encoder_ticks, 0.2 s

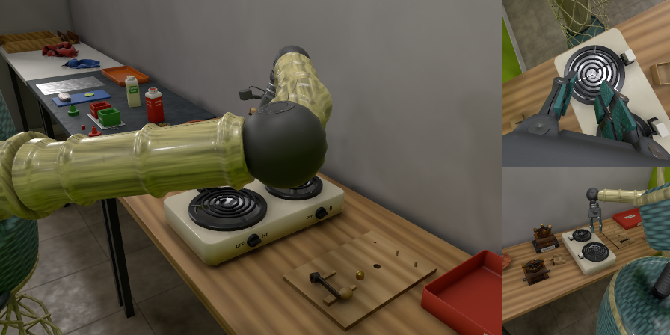R joints 108 53 77 102 126 100 -81, 646 -250 225, -44 13 -89, 69 68 -25, 42. Torso joints 631. Base. Camera 22 -1004 667, 57 69 -44, 77 -64 -1
3273,2646,2922,3210,3477,3190,1125,42,631,0,0,2048

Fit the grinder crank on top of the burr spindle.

3260,2694,2915,3185,3478,3243,997,42,631,0,0,2048
